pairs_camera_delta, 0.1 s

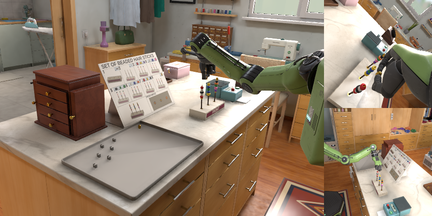R 215 -137 1393, 9 92 37, 47 -37 80, 1, tips 18 34 106, 19 57 108, 7 45 65, -10 42 57. Base. Camera 551, 4 -93 -36

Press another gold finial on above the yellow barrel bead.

position x=+21 y=-7 z=+20 rotation rx=+1.3 ry=+6.3 rz=+6.2 grip=-1 thumb thumb_x=+1 thumb_y=+4 thumb_z=-1 index index_x=+1 index_y=-3 index_z=-1 middle middle_x=+0 middle_y=+0 middle_z=+0 ring ring_x=+0 ring_y=-1 ring_z=+1 | base forward=+0 left=+0 turn_left=+0.0
